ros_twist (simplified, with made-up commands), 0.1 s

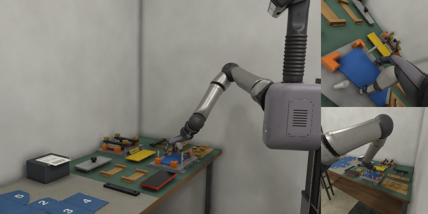R 454 -286 880, 1 1 -100, 92 -39 1, 69, tips 12 -4 104, 20 78 105, 5 78 105, -8 36 47. Base. Camera 360 1003 1307, 12 -98 -15, -99 -13 2

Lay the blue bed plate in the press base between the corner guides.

twist: {linear: {x: 0.000, y: 0.000, z: 0.000}, angular: {x: 0.00, y: 0.00, z: 0.00}}
gripper: {position: 0.054}
thumb: {thumb_x: 0.000, thumb_y: -0.073, thumb_z: -0.003}
index: {index_x: 0.003, index_y: 0.039, index_z: -0.003}
middle: {middle_x: 0.000, middle_y: 0.035, middle_z: -0.003}
ring: {ring_x: 0.000, ring_y: -0.001, ring_z: 0.010}
cmd_vel: {linear: {x: 0.000, y: 0.000}, angular: {z: 0.00}}
